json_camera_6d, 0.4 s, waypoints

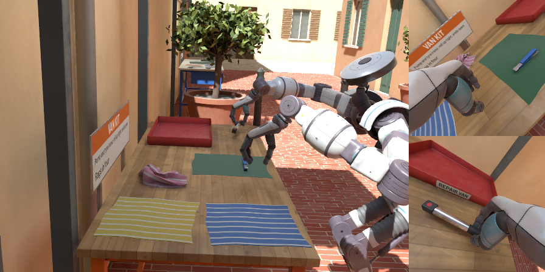R 209 -81 2471, -4 97 26, -96 -10 25, 21, tips 21 34 153, 29 75 155, 6 75 154. L 212 92 1621, -5 97 25, 96 11 -24, 40, tips 21 -28 153, 30 -88 154, 6 -88 154. Base. Camera 1459, 4 -97 -26
{"right": {"position": [0.209, -0.081, 2.471], "rotation": [-0.271, 0.239, -0.932, -0.962, -0.103, 0.253], "gripper": 0.021, "thumb": [0.021, 0.034, 0.153], "index": [0.029, 0.075, 0.155], "middle": [0.006, 0.075, 0.154]}, "left": {"position": [0.212, 0.092, 1.621], "rotation": [0.259, -0.227, 0.939, 0.965, 0.108, -0.240], "gripper": 0.040, "thumb": [0.021, -0.028, 0.153], "index": [0.030, -0.088, 0.154], "middle": [0.006, -0.088, 0.154]}, "base": [0.000, 0.000, 0.000]}

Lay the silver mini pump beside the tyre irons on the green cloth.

{"right": {"position": [0.200, -0.090, 2.413], "rotation": [-0.279, 0.241, -0.930, -0.959, -0.112, 0.259], "gripper": 0.006, "thumb": [0.023, 0.063, 0.144], "index": [0.029, 0.057, 0.148], "middle": [0.006, 0.067, 0.151]}, "left": {"position": [0.212, 0.092, 1.621], "rotation": [0.259, -0.228, 0.939, 0.965, 0.109, -0.240], "gripper": 0.040, "thumb": [0.021, -0.028, 0.153], "index": [0.030, -0.086, 0.154], "middle": [0.006, -0.088, 0.154]}, "base": [0.000, 0.000, 0.000]}
